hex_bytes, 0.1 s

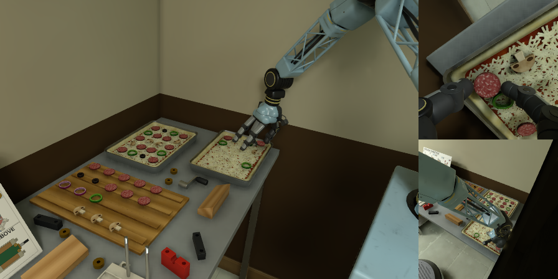R 264 579 1139, -8 99 8, -87 -3 -49, 37, tips 0 -32 176, 30 113 166, 0 28 178, -30 113 166. Camera 1515, 4 46 89, 100 -8 0

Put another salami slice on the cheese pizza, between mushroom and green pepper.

800800800800800800B2D80080080080082D7D98008158008008357D8
